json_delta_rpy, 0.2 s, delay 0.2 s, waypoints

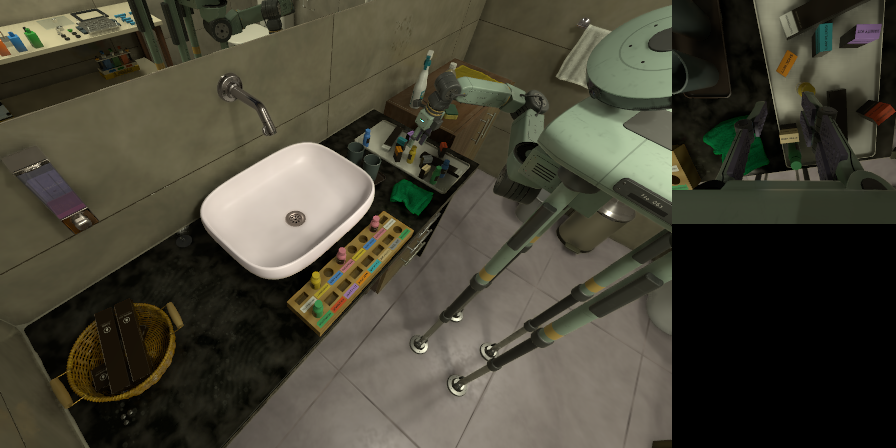R 624 14 145, 20 1 -98, 4 -100 -1, 44. Base. Camera 38 905 864, 46 -42 -78, -60 -80 7

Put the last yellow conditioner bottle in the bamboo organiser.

{"arm": {"position": {"x": 17.1, "y": -32.7, "z": -12.3}, "rotation": {"roll": -0.3, "pitch": -0.3, "yaw": -0.1}}, "base": {"forward": -0.4, "left": 0.2, "turn_left": 0.0}}
